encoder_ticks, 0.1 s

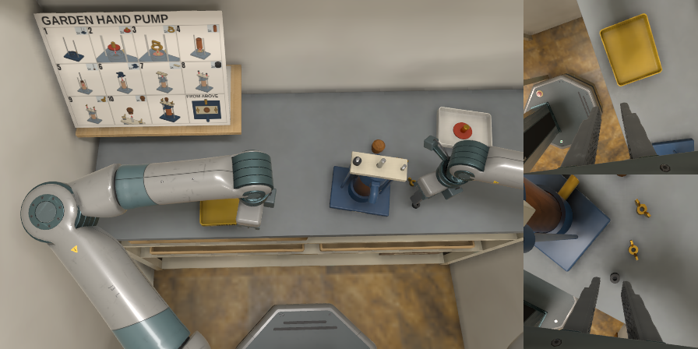R joints 110 51 -121 120 -87 70 44, 520 -277 883, 0 0 -100, 37 -93 0, 34. L joints 103 44 -88 130 104 -93 -14, 451 179 1010, 0 0 -100, 98 -18 0, 31. Torso joints 654. Base. Camera 208 165 1916, 35 -1 -94, -2 -100 0
3301,2623,668,3412,1061,2845,2544,34,3222,2545,1050,3522,3236,992,1888,31,654,0,0,2048

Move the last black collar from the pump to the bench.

3368,2601,714,3400,1155,2907,2469,34,3222,2545,1051,3521,3237,992,1888,31,653,0,0,2048
